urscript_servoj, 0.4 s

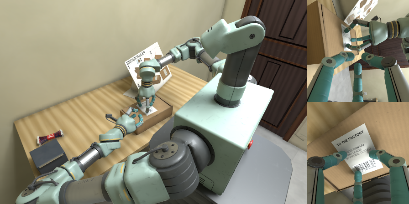R joints 94 40 -108 108 -118 86 24, 479 -185 95, 3 2 -100, -94 -33 -4, 54, tips 0 -35 147, 31 17 148, -30 18 147. L joints 63 43 -94 125 4 -15 -101, 420 -45 162, 29 -93 -23, 28 -14 95, 18, tips 0 17 147, 15 -8 147, -15 -9 147. Torso joints 373. Base. Camera -64 429 773, 49 -61 -62, -78 -63 1
servoj([1.6408, 0.6904, -1.8860, 1.8809, -2.0642, 1.5018, 0.4251]) # right
rq_move(158) # right
set_thumb([0.000, -0.035, 0.147]) # right
set_index([0.031, 0.017, 0.148]) # right
set_middle([-0.030, 0.018, 0.147]) # right
servoj([1.0941, 0.7533, -1.6411, 2.1821, 0.0644, -0.2686, -1.7579]) # left
rq_move(222) # left
set_thumb([0.000, 0.017, 0.147]) # left
set_index([0.015, -0.008, 0.147]) # left
set_middle([-0.015, -0.009, 0.147]) # left
set_torso([0.373])
set_base([0.000, 0.000, 0.0000])

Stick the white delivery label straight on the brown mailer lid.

servoj([1.7667, 0.8552, -1.8833, 2.0052, -2.0111, 1.5858, 0.3301]) # right
rq_move(128) # right
set_thumb([0.000, -0.043, 0.147]) # right
set_index([0.038, 0.022, 0.147]) # right
set_middle([-0.037, 0.022, 0.147]) # right
servoj([1.0939, 0.7535, -1.6410, 2.1867, 0.0648, -0.2739, -1.7574]) # left
rq_move(166) # left
set_thumb([0.000, 0.033, 0.147]) # left
set_index([0.028, -0.016, 0.147]) # left
set_middle([-0.029, -0.016, 0.147]) # left
set_base([0.000, 0.000, 0.0002])
